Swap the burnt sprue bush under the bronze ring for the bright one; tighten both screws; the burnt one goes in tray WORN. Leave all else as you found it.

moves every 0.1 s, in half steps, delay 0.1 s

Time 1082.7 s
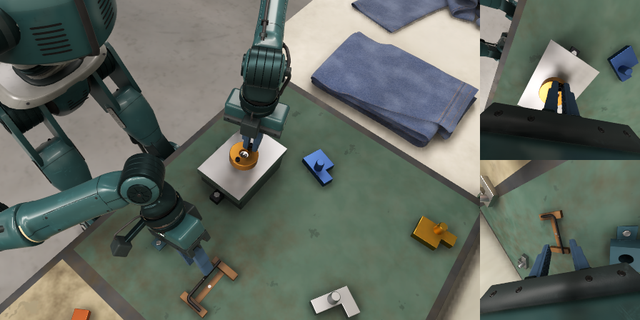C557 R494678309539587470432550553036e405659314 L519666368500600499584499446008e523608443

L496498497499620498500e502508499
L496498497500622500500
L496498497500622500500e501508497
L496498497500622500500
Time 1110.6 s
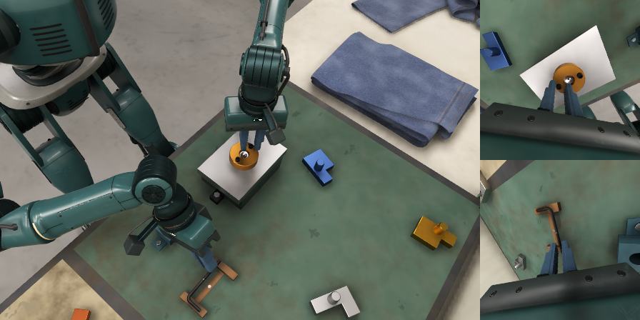C557 R499683310539586469432550554010e408661317 L518666367501600498401500487017e524613443

R506514494
R504512495
hold
hold
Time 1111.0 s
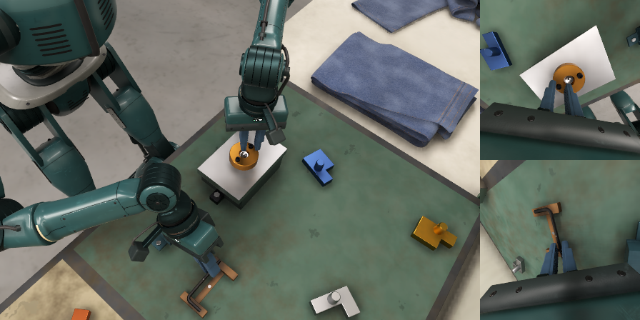C557 R500685309539586469432550553010e408661317 L518666367501600498401500487017e524613443

R500500500500502500490
hold
hold
hold
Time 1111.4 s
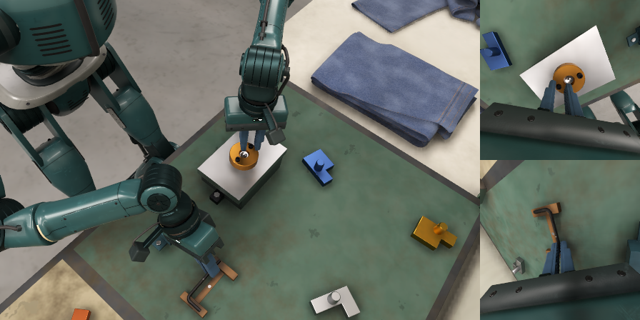C557 R500685309539586468433550554005e408661317 L518666367501600498401500487017e524613443

hold
hold
R500488500 L500488500500500500516
R501474502500498500500 L501472502
R501454502500496500500 L505454509499496498500
